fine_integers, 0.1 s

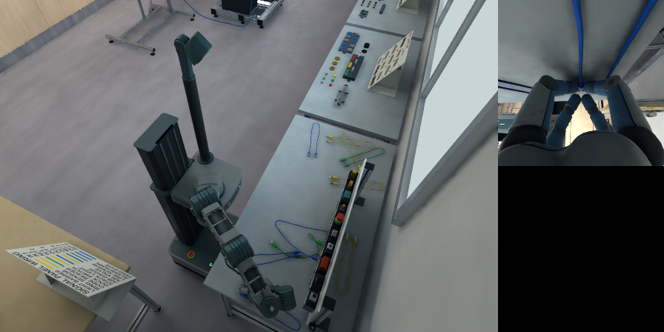R 416 -307 24, -66 8 -74, -61 -63 47, 14, tips 0 -19 156, 19 0 156, 0 14 154, -13 0 154. Base. Camera 589 -611 1385, -27 53 -81, 90 44 -1
41623,-30720,2379,24543,-12012,-9859,1358,0,-1876,15602,1892,0,15604,0,1381,15409,-1320,0,15385,0,0,0

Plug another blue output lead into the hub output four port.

41714,-30616,2967,24557,-12022,-9878,1061,0,-1626,15495,1374,0,15378,0,1329,15335,-1282,0,15365,14,-1,2
